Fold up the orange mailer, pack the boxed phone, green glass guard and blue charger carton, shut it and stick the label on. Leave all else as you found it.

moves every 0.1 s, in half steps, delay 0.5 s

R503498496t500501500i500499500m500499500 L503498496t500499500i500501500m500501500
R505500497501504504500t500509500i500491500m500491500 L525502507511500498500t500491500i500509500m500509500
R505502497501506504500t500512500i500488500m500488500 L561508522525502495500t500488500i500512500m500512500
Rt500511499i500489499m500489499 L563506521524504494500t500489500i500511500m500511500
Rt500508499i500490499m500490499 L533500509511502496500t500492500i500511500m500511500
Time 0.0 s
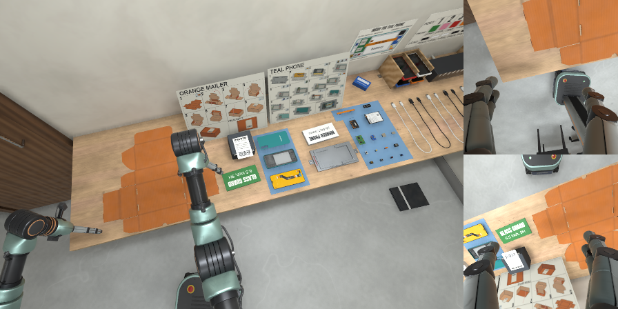C567 R467697318500600500400500504126t500425646i512574647m488574647e486666245 L349725269500600500600500496126t500575645i512426647m488426647e331692195

Rt500506500i500489500m500489500 Lt500494500i500511500m500511500
Rt500506500i500488500m500488500 Lt500494500i500511500m500511500
Rt500506500i500488500m500488500 Lt500494500i500511500m500511500
Rt500507500i500489500m500489500 Lt500493500i500511500m500511500
Rt500508500i500495500m500495500 L503496496t500492500i500504500m500504500
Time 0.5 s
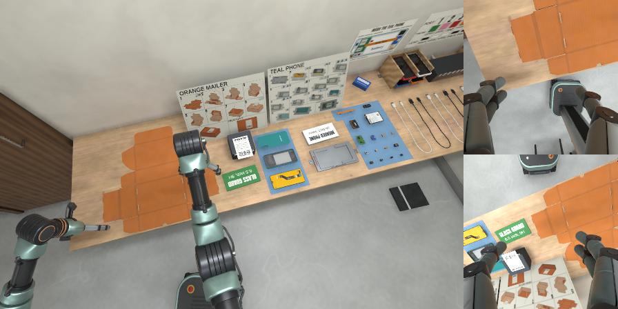C567 R468698318498600500400498506102t500439645i512559647m488559647e486667245 L359727273504599513600497494104t500561646i512440647m488440647e335697194

Rt500509500i500496500m500496500 L505496495t500492500i500504500m500504500
Rt500509500 L503496495t500491500i500503500m500503500
Rt500501500i500495500m500495500 Lt500500499i500504500m500504500
Ri500499500m500499500 Li500501500m500501500
Rt500502500i500498500m500498500 Lt500498500i500501500m500501500
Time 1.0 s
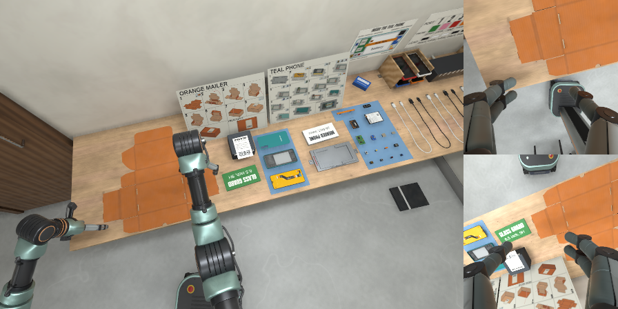C567 R467698318498600500400498506077t500449646i512543647m488543647e486667245 L359727273504599513600497494078t500551646i512456647m488456647e335696193

R505500497500502502500t500501500i500501500m500501500 L503496496502500500500t500495500
R516520503505522507500t500504500i500498500m500498500 L516498503506500499500t500497500i500502500m500502500
R528546512510548510500i500501500m500501500 L533502511513500496500t500490499i500508499m500508499
R538560514509562514500t500502500 L542504514517502495500t500499500i500500499m500500499
R541560510509564516500 L542504512517502497500i500498500m500498500
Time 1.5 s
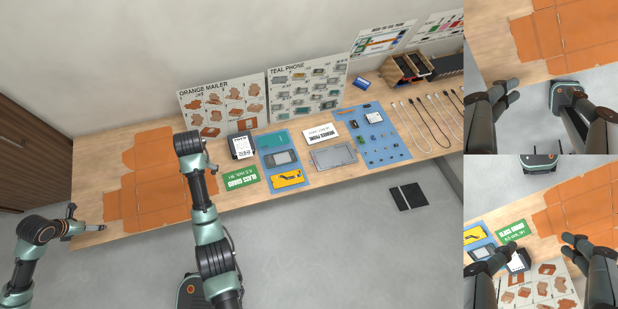C567 R467698318498600500400498506068t500454646i512540647m488540647e486667245 L359727273504599513600497494071t500547645i512459647m488459647e334696193

R540558506511564516500 L542506512517502497500
R538554501509564516500i500501500m500501500 L542506514517502495500t500501500
R537552497509562516500 L540504514517502495500i500499500m500499500
R538550495509562516500 L540504514517502495500
R538546493509560518500 L542504512515500495500
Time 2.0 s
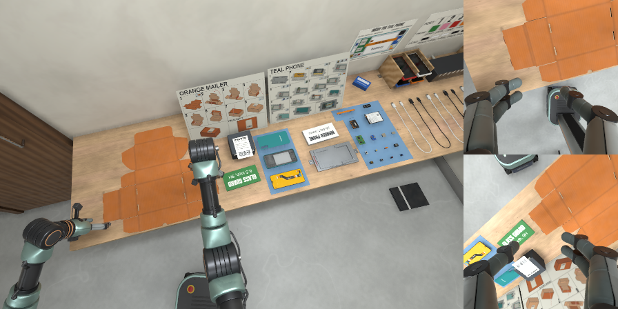C567 R474710321490599510413487547065t500458646i512540647m488540647e491679241 L367728276507597524600495493063t500541645i512461646m488461646e339701192

R539544489508560520500 L542506512515500495500
R536540485506558522500 L542506514517502497500
R534538480506560522500 L542506514517502497500
R531532478508556522500 L542504514517502495500
R532530474508556524500 L540506514517502495500
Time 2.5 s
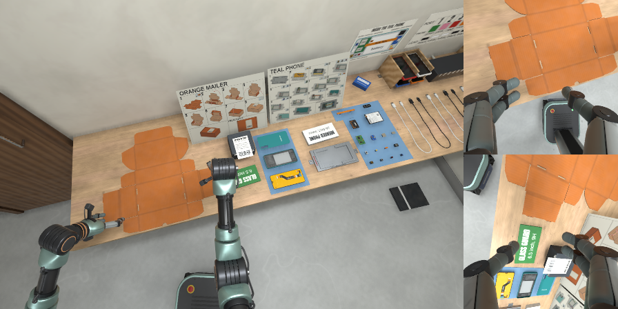C567 R484724322485595526458470586066t500458646i512541647m488541647e497696231 L378730281512591539599491491065t500542645i512459647m488459647e349710189

R528526471507556526500 L540506514517502495500
R526522471507554528500 L540506514517500495500
R525518466507552528500 L542506514517500495500
R521514465508550530500 L542506514517502497500
R520510463508550532500 L540506514517502497500
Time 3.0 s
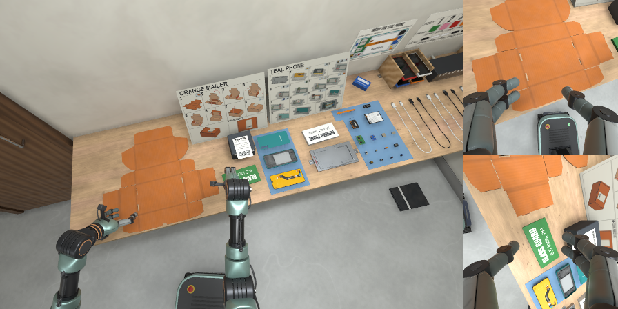C567 R493735317484590541516461591066t500458646i512541647m488541647e502709218 L389732286516584552599489487065t500542645i512459647m488459647e364718185

R516506460508548532500 L540506514517502495500
R512502458508546534500 L540506514517502495500
R510498457507546536500 L540506514517502495500
R507492456507544538500 L527504509513500496500
R503488454506542540500 L510500502
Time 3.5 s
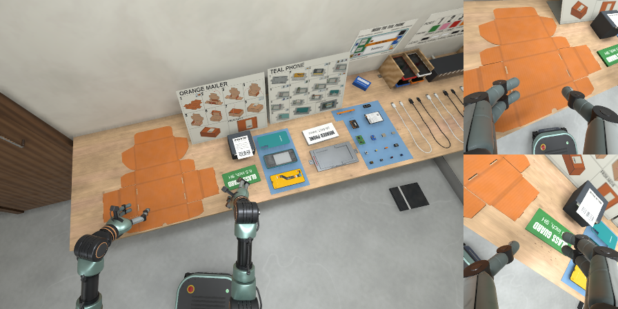C567 R499739308484582555567468567066t500458646i512541647m488541647e506718201 L401734290520574564598488484065t500542645i512459647m488459647e381723180

R501484453506540542500 L500498498500500500500
R499480453506538542500
R498484469505524527500
R499492485
R500498498502502502500
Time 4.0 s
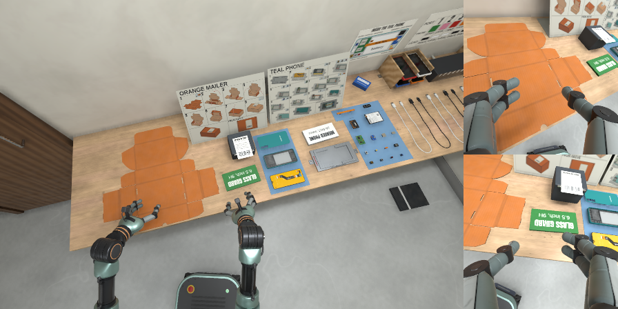C567 R502738297483572568595494530066t500458646i512541647m488541647e507723183 L409735294523565573597486482065t500542645i512459647m488459647e392724176

hold
hold
hold
hold
R501498496
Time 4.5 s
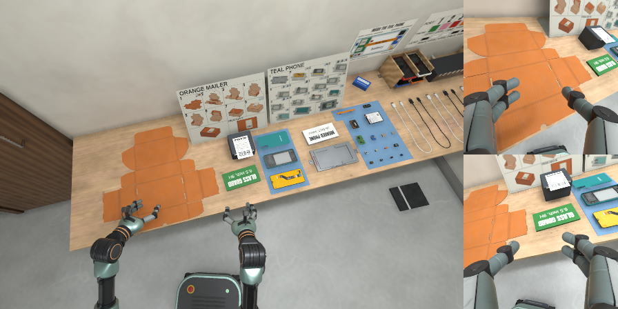C567 R501735291482565574598514512066t500458646i512541647m488541647e507724173 L409735294523565572597486482065t500542645i512459647m488459647e392724177

R501498496
hold
hold
L498498498 B502501503
B508503515
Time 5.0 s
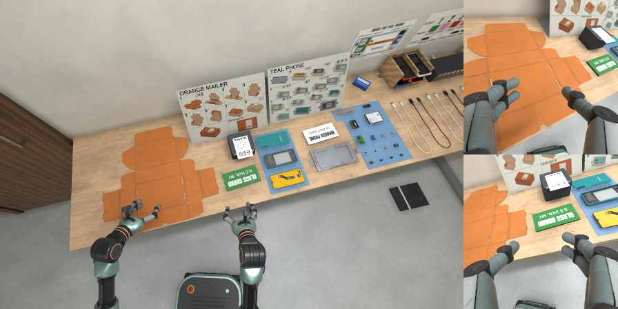C567 R502735291482565574598514512066t500458646i512541647m488541647e508724173 L409735294523565572597486482065t500542645i512459647m488459647e392724177

R498498498 B518506532
B528510548
R495502507498500500500 B534513557
L494506509 B534513559
B533513557
B526510546
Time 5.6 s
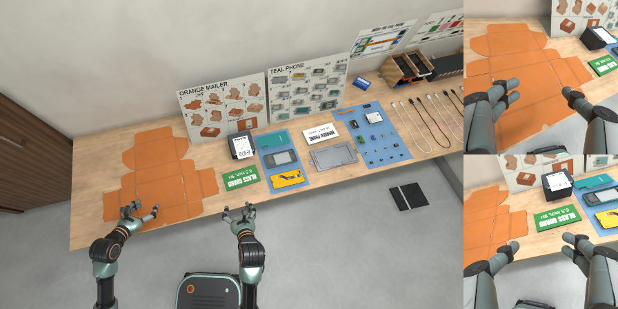C567 R497735293480565573598514515066t500458646i512541647m488541647e506724179 L404734294520565573598487485065t500542645i512459647m488459647e390724178

B516506531
B505502512
hold
hold
hold
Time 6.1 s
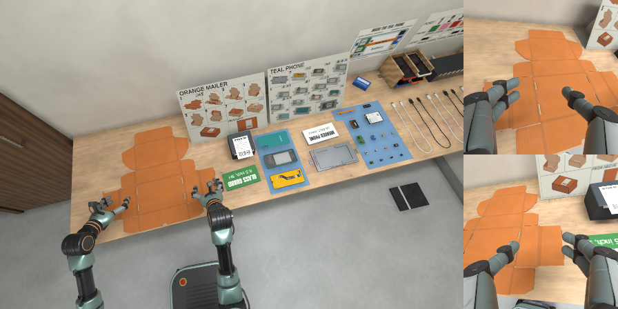C567 R460736319465566567593514535066t500458646i512541647m488541647e493724207 L368736300505566575599486505065t500542645i512459647m488459647e380724182

hold
hold
hold
hold
hold
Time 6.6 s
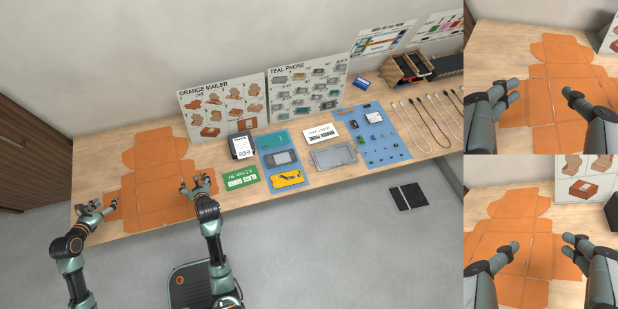C567 R454735320463565566591514538066t500458646i512541647m488541647e492724209 L363735298502565576599486509065t500542645i512459647m488459647e379724181

R500492498 L500492498
R500478500e499482504 L500478500e499482504
R500462500e500464502 L500462500e500464502
R500454498e500456502 L500454498e500456502
R501456496e500458502 L501456496e500458500
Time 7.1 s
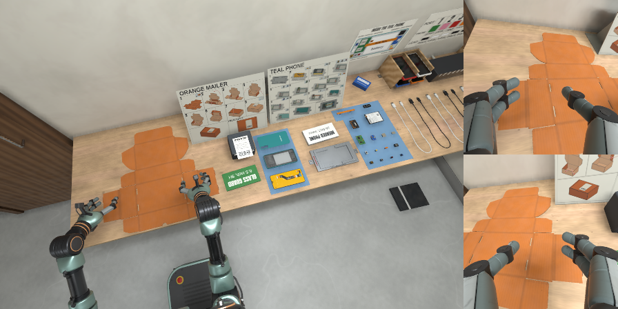C567 R453735321463566566591514538066t500458646i512541647m488541647e491724209 L363735299502565576599486509065t500542645i512459647m488459647e379724182

R500464498e500460498 L501464496e500460498
R500480498e502474498 L500480498e500474498
hold
hold
hold
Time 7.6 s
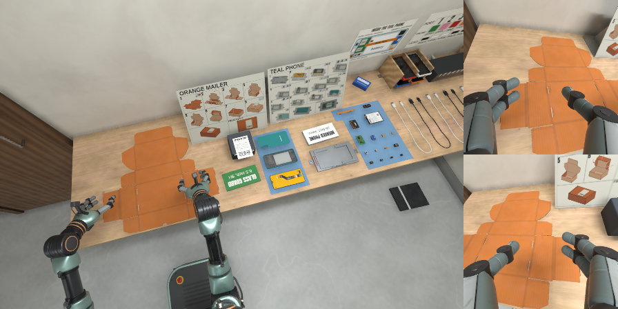C567 R453727321463566566591514538066t500458646i512541647m488541647e491715210 L363727299502565576599486509065t500542645i512459647m488459647e379715182

hold
R493532523 L495532524
R486568548 L488568549
R484580560 L484582558
R486580560 L484580558
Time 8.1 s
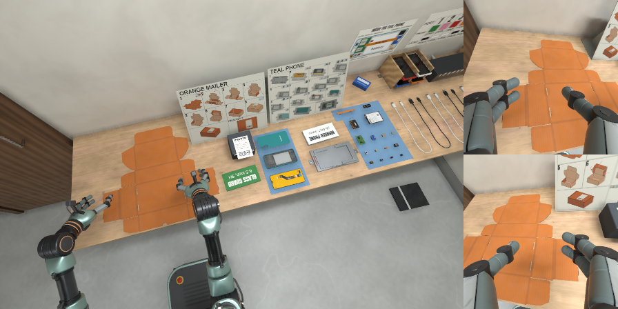C567 R453723321463566566591514538066t500458646i512541647m488541647e491712209 L363724299502565576599486509065t500542645i512459647m488459647e379712182

R486580558 L485580556
R485578554 L488578553
R486574548 L489574547
R488572540502498500500 L490572541
R493564527 L493562527
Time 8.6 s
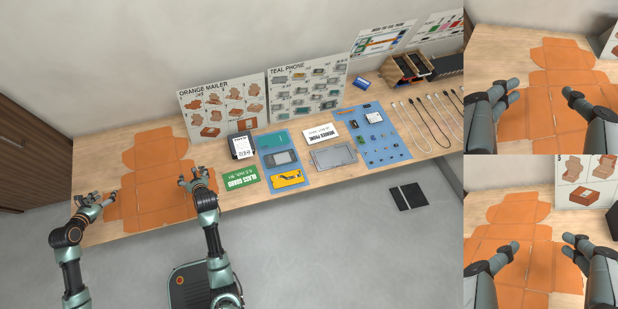C567 R451738331463566565591514538066t500458646i512541647m488541647e491711218 L360738309502566575599486509065t500542645i512459647m488459647e377711190

R497556514500500500500 L497554514500500500500
R499538504 L500538502
R501522496 L501522494
R505508485 L503508484
R508502471 L507502473
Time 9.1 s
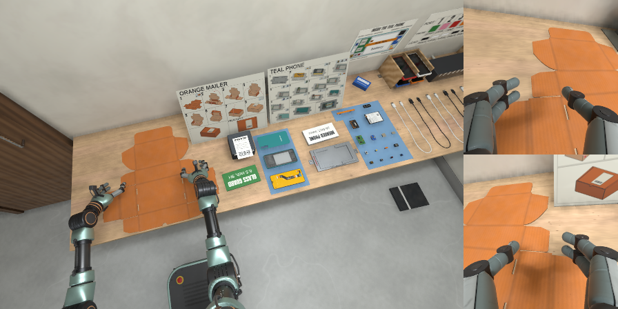C567 R447759345462565565591514539066t500458646i512541647m488541647e488709231 L357759323502565576599486509065t500542645i512459647m488459647e374709203

R511498455 L511500455
R513498443 L516500442
R515500436 L517500434m500499500
R516500432 L518500432
R516500430 L518500432
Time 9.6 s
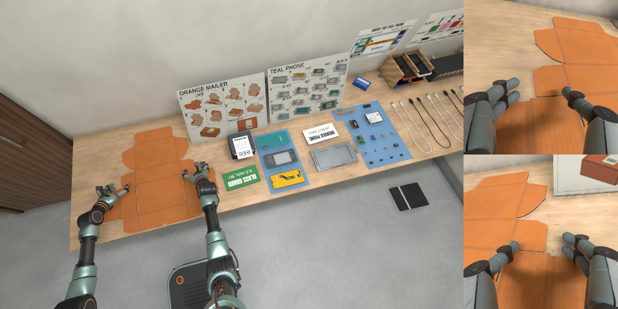C567 R447767346462565565591514539066t500458646i512541647m488541646e488708232 L357767323502565576599486509065t500542645i512459647m488459647e374709204

R518500432 L518500432
R514500442 L516500442
R512500449 L512502449
R510500461 L510502461
R507500473 L508500471
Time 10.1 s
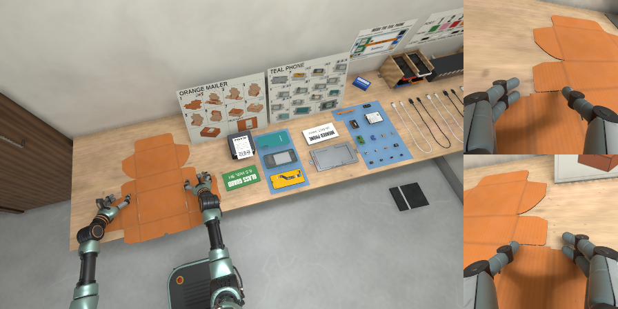C567 R451767329462565566591514539066t500458646i512541647m488541646e492712213 L361767306502565576599487509066t500542645i512459647m488459646e379712185

R503500486 L505500485
hold
hold
R500478502 L500480502
R498460508500500502500 L504462503500504500500
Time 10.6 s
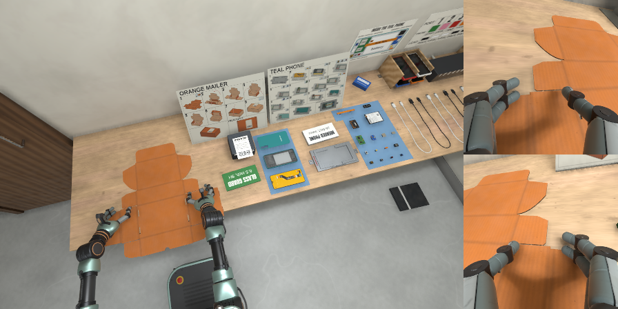C567 R454767315462565566591514539066t500458646i512541647m488541646e495711201 L364767293502565576599487509066t500542645i512459647m488459646e381711173

R499462514492502511500 L532470492508522502500
R500474518486502518500 L565492478513542505500
R502480521484500521500 L579500473515550507500
R502482521483500523500 L581500471515552505500
R502482521483500523500 L580500475515550505500
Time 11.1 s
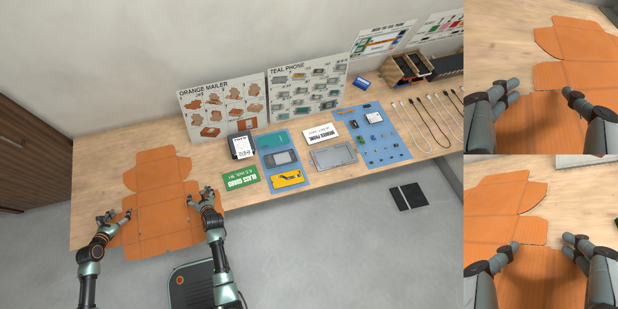C567 R454764315462566565591514539066t500458646i512541647m488541646e495711201 L364764293503565576599486508066t500542645i512459647m488459646e381711172

R500484520483500523500 L578502475515550505500
R500484520483500523500 L579502473517552505500
R500484520481500523500 L579500473518552503500
R500482520481500523500 L581502473518552502500
R500482520484500521500 L572508477518546502500
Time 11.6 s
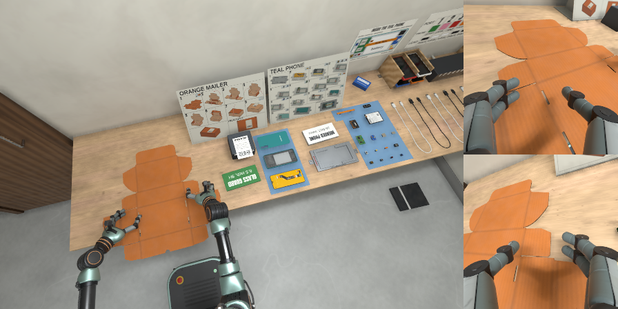C567 R454758320451566557587535535066t500458646i512541647m488541646e502712211 L383762287530557576594493468066t500542645i512459647m488459646e384710167

R502484521484500521500 L544520484517530505500
R500484520483500523500 L518528489515514509500
R500484520483500523500 L505520493515504509500
R498484520484500521500 L501508494517500507500
R494490521484500521500 L499502494519500506500
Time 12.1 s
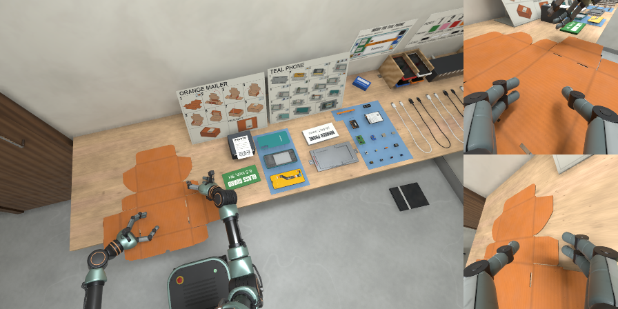C567 R454754326437562546577558526066t500458646i512541647m488541646e508710223 L406763280562548563569505428066t500542645i512459647m488459646e388711170

R488498520486502520500 L499500494518500503500
R480510518489502512500 L499502494518500503500
R473520515493500507500 L502502492517500505500
R471526513 L502504492517500505500
R473528511 L499506494517500505500
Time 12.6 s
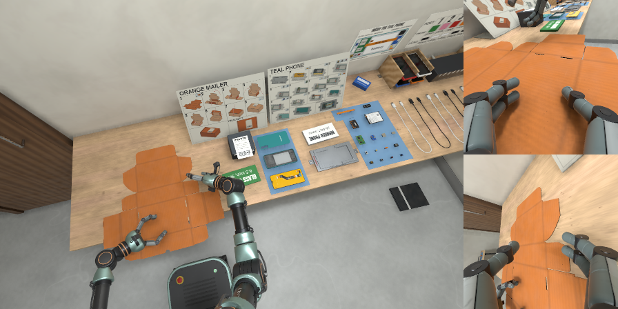C567 R453750332424554537562577515066t500458646i512541647m488541646e510707234 L410768278565542564561521424066t500542645i512459647m488459646e389710169

R483518505
Lt500502500
hold
hold
hold
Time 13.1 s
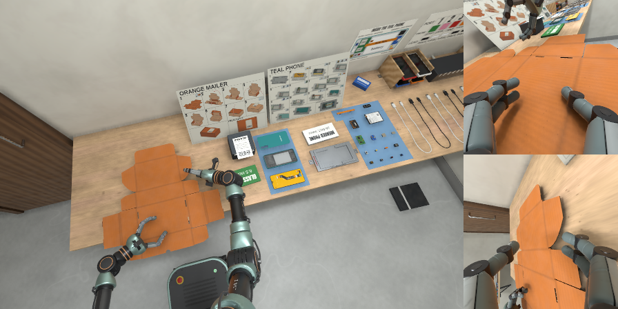C567 R447755337420550533555583509066t500458646i512541647m488541646e503705242 L411768276563533570560536428065t500541645i512459647m488459646e389710168

hold
R498498500
R498498502 Lt500502501
hold
hold
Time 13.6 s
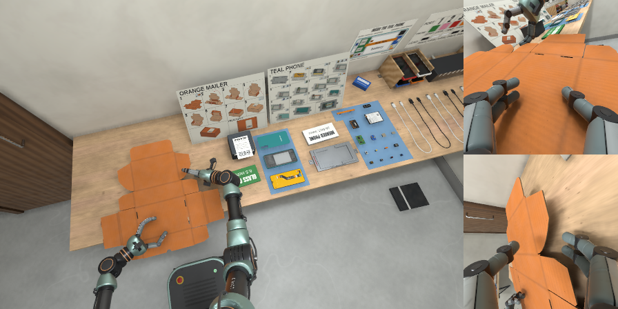C567 R446757338420550533555583509066t500458646i512541647m488541646e503704243 L411768276563532571560538429066t500542645i512459647m488459646e389710167

hold
R483500505
R465504511
R456506516 Lt500502500
R456506516
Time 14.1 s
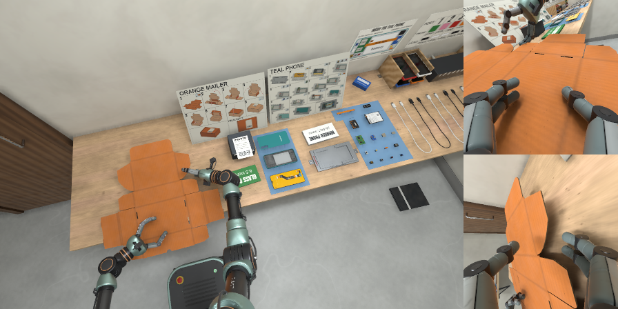C567 R446757338420550533556583509066t500458646i512541647m488541646e502704243 L410768276563532571560538429066t500542646i512459647m488459646e389710167

R458504514
R463504511 Lt500502499
R479496504504498499500 L500500500490500498500
R493484495508494500500 L500502502480500496500
R502482490508494500500 L499500504476500495500
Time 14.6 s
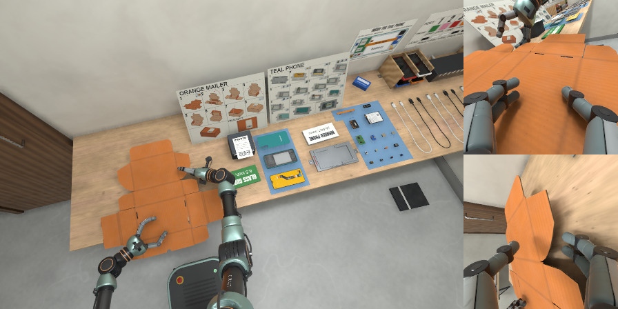C567 R438758341420550533555583509066t500458646i512541647m488541646e496702248 L410768276563532571560538429066t500542646i512459647m488459646e389710167

R502480490508494500500 L499498504474500495500
R502480490511492498500 L497498504477500493500t500499500
R500482490511492498500 L497502504477500493500
R500482490508494500500i500499500 L497512504478500496500
R500480488511492498500 L498522502482500497500
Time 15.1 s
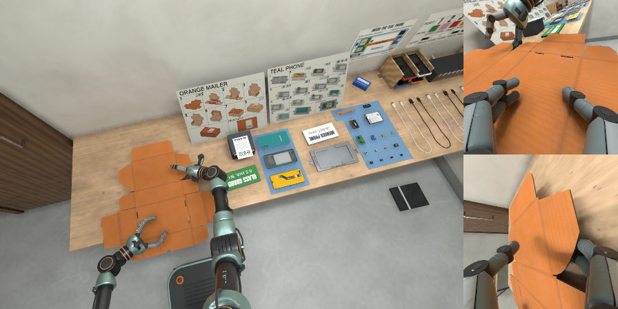C567 R432757343419549533555582514066t500458646i512541647m488541646e493701249 L410769277564537567560530426067t500543645i512459647m488459646e389710169

R500480478519486498500i500498500 L500522498488500498500
R499478463527478497500m500496500
R499480455531474496500 Lm500498502
R499484453531472496500i500497500m500495500
R501488451531472496500m500494500 Lt500500501
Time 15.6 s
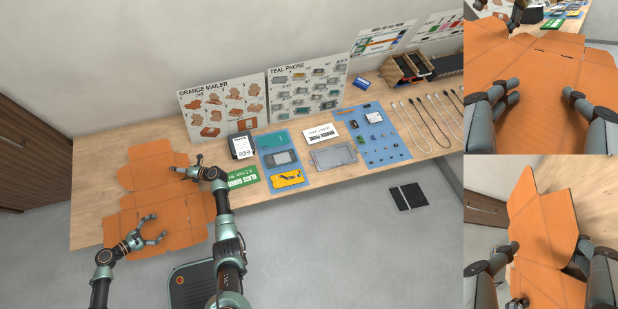C567 R432753340418547532555580524068t500458646i512542647m488543647e494703246 L410769279566547559562512422066t500543645i512459647m488460646e388711173

R501492451531472498500 Lm500498502
R501496451531472500500i500496500m500493500
R501498451531474500500 Lm500497502
R503502452531474500500m500493499
R504506450531474500500m500493499
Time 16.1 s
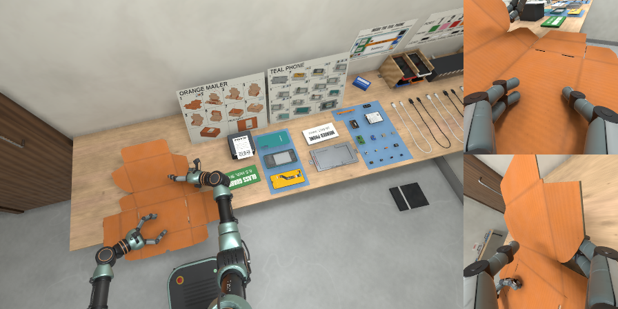C567 R433748330413543526549567556068t500458646i512542647m488544647e498707238 L410769279565547559562511422066t500542645i512459647m488460646e388711173

R505508452533474500500m500493499
R509510455533474500500 Lm500496502
R513510454531474500500i500499500m500493500
R514512450531474500500
R517516444529474498500i500500501 Lm500495502
